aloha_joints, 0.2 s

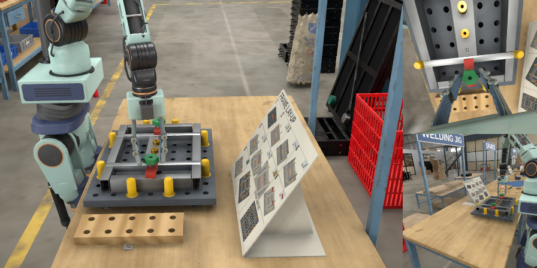R joints 36 39 -21 107 23 37 -171, 324 -382 946, 2 -1 -100, 99 16 1, 52. Torso joints 451. Base. Camera 465 -1492 1523, 0 91 -42, 100 -1 -2
[0.628, 0.688, -0.370, 1.865, 0.406, 0.646, -2.978, 0.38, 0.451, 0.000, 0.000, 0.000]

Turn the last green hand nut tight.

[0.788, 0.666, -0.159, 1.850, 0.163, 0.638, -3.015, 0.38, 0.451, 0.000, 0.000, 0.000]
